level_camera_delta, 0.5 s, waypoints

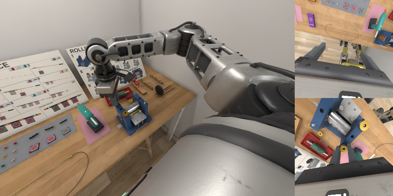R -140 320 293, 0 100 0, 3 0 -100, 22. L -353 107 18, 0 100 0, 76 0 64, 110. Base. Head -40 46. Camera 459, 0 72 69, 100 0 0

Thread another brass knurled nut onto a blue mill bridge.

R500504500500523500478 L500500500 B500500500
